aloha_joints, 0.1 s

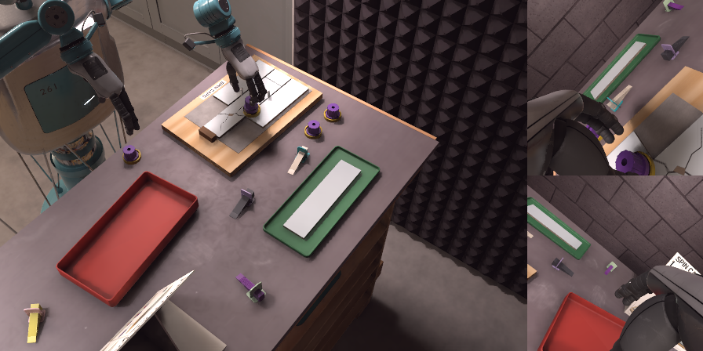R joints 128 18 -79 96 -99 98 -103, 508 -27 250, 0 0 -100, 100 0 0, 96, tips 15 -12 123, 21 106 124, 4 106 125. L joints 139 63 -121 116 74 -64 60, 539 300 100, 1 1 -100, -100 -5 -1, 49, tips 15 -15 125, 24 -79 125, 6 -79 125. Torso joints 225. Base. Camera 1371 -375 1130, -47 40 -79, 69 73 -3
[2.432, 1.091, -2.120, 2.033, 1.286, -1.125, 1.048, 0.51, 0.015, -0.015, 0.125, 0.024, -0.079, 0.125, 0.006, -0.079, 0.125, 2.243, 0.307, -1.384, 1.673, -1.726, 1.717, -1.802, 1.00, 0.015, -0.012, 0.123, 0.021, 0.106, 0.124, 0.004, 0.106, 0.125, 0.225, 0.000, 0.000, 0.000]

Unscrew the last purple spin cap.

[2.381, 1.172, -2.067, 1.926, 1.546, -0.963, 0.426, 0.51, 0.015, -0.015, 0.125, 0.024, -0.079, 0.125, 0.006, -0.079, 0.125, 2.242, 0.307, -1.385, 1.673, -1.726, 1.717, -1.802, 1.00, 0.015, -0.012, 0.123, 0.021, 0.106, 0.124, 0.004, 0.106, 0.125, 0.225, 0.000, 0.000, 0.000]
